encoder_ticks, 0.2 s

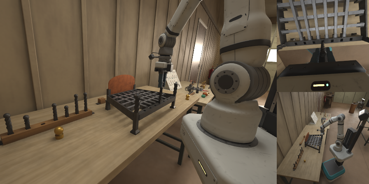R joints 62 7 133 0 41 -27, 227 -312 194, 0 0 -100, -57 -82 0, 24. Torso joints 511. Base. Camera 339 382 329, 2 -97 -26, -100 -4 7
2752,2126,3556,2048,2511,1742,24,511,0,0,2048

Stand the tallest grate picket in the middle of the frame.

2752,2126,3556,2048,2511,1742,32,511,0,0,2048
